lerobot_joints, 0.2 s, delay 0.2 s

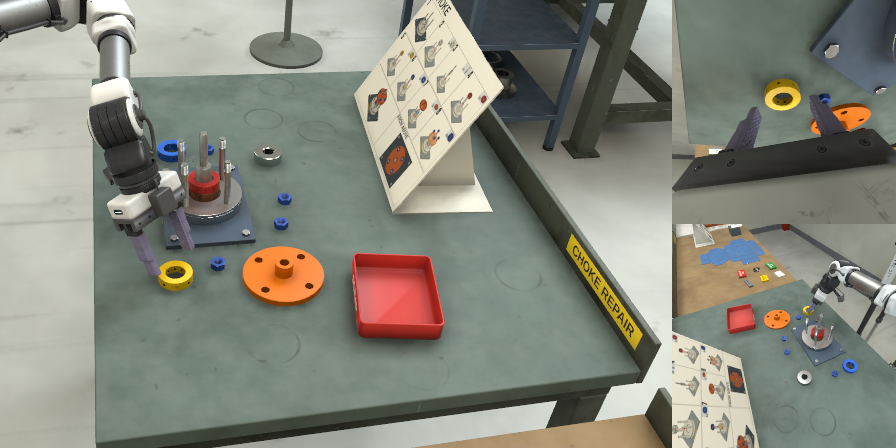R joints -32 90 98 135 115 67 -51, 568 -277 45, 23 -36 -90, 84 54 -1, 68. Torso joints 663. Base. Camera 327 -1217 896, 38 68 -62, 90 -42 10
{"j1.pos": -31.7, "j2.pos": 89.8, "j3.pos": 98.5, "j4.pos": 134.5, "j5.pos": 115.4, "j6.pos": 67.1, "j7.pos": -51.0, "grip.pos": 62, "t1.pos": 663.5, "forward.pos": 0.0, "left.pos": 0.0, "turn_left.pos": 0.0}

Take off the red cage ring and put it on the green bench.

{"j1.pos": -37.9, "j2.pos": 96.6, "j3.pos": 83.4, "j4.pos": 134.4, "j5.pos": 97.3, "j6.pos": 70.8, "j7.pos": -42.7, "grip.pos": 55, "t1.pos": 663.4, "forward.pos": -0.1, "left.pos": 0.0, "turn_left.pos": 0.0}
